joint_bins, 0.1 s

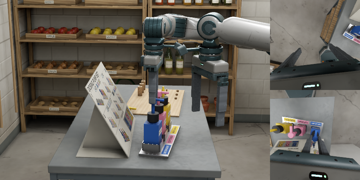R joints 98 12 -88 70 -84 96 93, 699 -31 205, -1 0 -100, 56 83 -1, 25. L joints 106 42 -94 82 -79 99 -139, 676 312 253, 0 0 -100, 0 -100 0, 128. Torso joints 710. Base. Camera 1323 1401 679, -35 -90 -27, -93 36 0

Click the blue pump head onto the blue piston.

128 128 128 128 128 128 128 1 128 128 128 128 128 128 128 255 128 128 128 128
